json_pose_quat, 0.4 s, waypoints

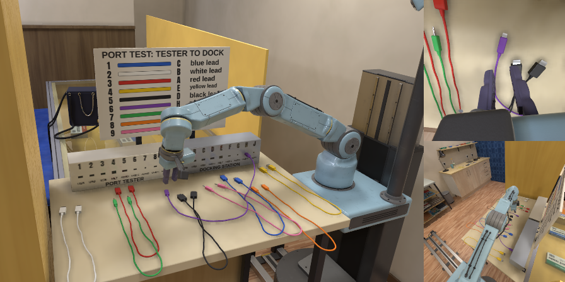R 756 30 70, 7 -20 -98, -96 -28 -1, 21. Base. Camera 1057 973 599, -39 -84 -38, -91 41 5
{"arm": {"position": [0.756, 0.030, 0.070], "rotation": [0.061, 0.796, -0.596, 0.087], "gripper": 0.021}, "base": [0.000, 0.000, 0.000]}

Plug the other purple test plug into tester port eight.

{"arm": {"position": [0.757, 0.004, 0.030], "rotation": [0.074, 0.652, -0.751, 0.072]}, "base": [0.000, 0.000, -0.001]}
